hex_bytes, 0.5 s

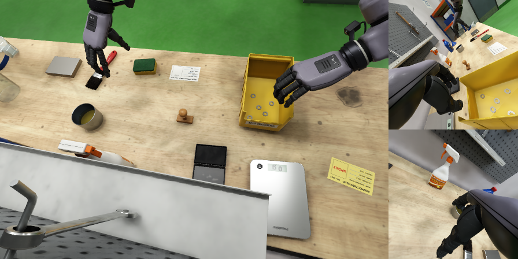R -297 445 436, 0 100 0, -51 0 -86, 96, tips 15 -12 123, 26 105 124, 5 106 125, -16 106 122, -40 102 103. L 216 454 286, -22 97 -9, 97 22 11, 39, tips 15 -20 125, 23 -74 126, 5 -74 125, -13 -75 122, -34 -75 109. Base. Camera 647, -9 92 38, 100 9 0

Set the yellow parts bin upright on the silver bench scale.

800800800800800800000800800800800800800800800800800800800800800800A2CA4A82E94582FC7C96A7FA84880D8057DF8068007FF7FE800800800800800800800800800
